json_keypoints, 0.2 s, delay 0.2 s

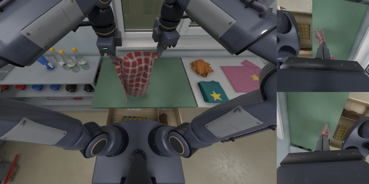R 413 -97 1198, 14 3 -99, -93 -34 -15, 2. L 362 105 1206, 14 3 -99, 99 1 14, 2. Base. Head 0 60. Camera 38 0 1481, 50 0 -87, 0 -100 0
{"right": {"points": [395.5, -100.1, 1316.7, 423.0, -93.0, 1199.7, 402.7, -100.4, 1196.5]}, "left": {"points": [346.2, 101.4, 1324.6, 373.4, 105.4, 1207.3, 351.5, 105.2, 1204.3]}, "base": [0.0, 0.0, 0.000], "head": [0.000, 1.050]}

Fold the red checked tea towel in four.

{"right": {"points": [386.1, -90.0, 1332.7, 420.5, -93.3, 1217.4, 401.7, -98.8, 1213.7]}, "left": {"points": [340.7, 108.2, 1319.0, 366.9, 114.8, 1201.6, 347.5, 111.0, 1198.8]}, "base": [-0.2, 0.0, 0.000]}
